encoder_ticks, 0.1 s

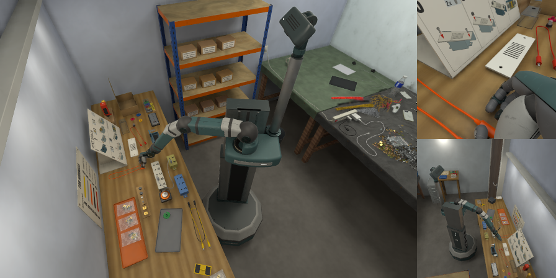R joints 98 86 59 -4 58, -2 -709 1, 47 -31 -83, -77 -60 -22, 13, tips 18 26 106, 18 64 107, 6 43 74. Torso joints 794. Base. Camera 866 -132 1311, -66 -6 -75, -9 100 0
3162,3032,2722,2006,2709,13,18,26,106,18,64,107,6,43,74,794,0,0,2048

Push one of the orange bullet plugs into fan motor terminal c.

3161,3038,2715,2014,2713,13,18,28,106,17,65,108,6,43,74,794,0,0,2048
